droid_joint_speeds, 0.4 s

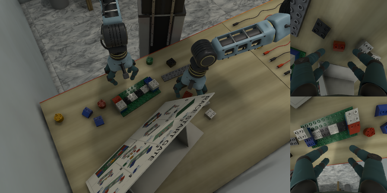R joints -35 0 -11 130 -6 -96 81, 240 -182 92, 0 1 -100, 29 -96 -1, 50, tips 18 -33 131, 19 33 131, -19 33 131, -19 -33 131. L joints 37 35 -91 108 -149 71 143, 311 71 44, 12 -7 -99, 49 87 0, 65, tips 19 41 131, 19 -40 132, -19 -32 131, -19 32 131. Torso joints 841. Base. Camera 715 -125 792, -48 3 -88, 6 100 0

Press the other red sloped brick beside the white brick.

[-0.01, 0.03, 0.48, -0.05, 0.31, 0.07, -0.10, 0.55, 0.000, 0.000, 0.000, 0.000, 0.000, 0.000, 0.000, 0.000, 0.000, 0.000, 0.000, 0.000, 0.03, -0.01, -0.04, -0.02, 0.04, -0.05, -0.22, 0.35, 0.000, 0.000, 0.000, 0.000, 0.003, -0.002, 0.000, -0.005, 0.000, 0.000, 0.005, -0.001, 0.000, 0.000, 0.000, 0.000]
